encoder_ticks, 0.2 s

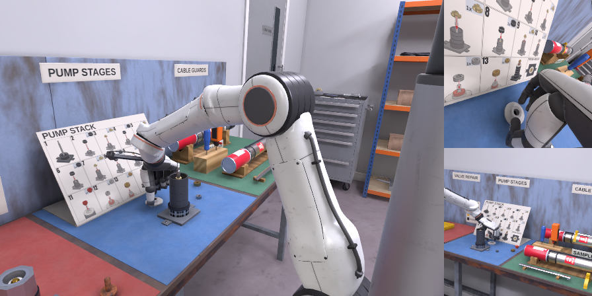R joints -9 18 98 -53 47 58, 719 19 823, 4 -1 -100, 82 -58 4, 20, tips 24 37 154, 24 96 156, 9 61 105, -14 57 94, -30 56 85. Torso joints 307. Camera -103 382 1281, 75 -60 -30, -62 -79 3
1950,2250,3164,1442,2585,2708,20,24,37,154,24,96,156,9,61,105,-14,57,94,-30,56,85,307

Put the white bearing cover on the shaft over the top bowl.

1954,2255,3163,1442,2580,2709,17,24,39,154,24,94,155,9,61,105,-14,57,93,-30,56,84,307
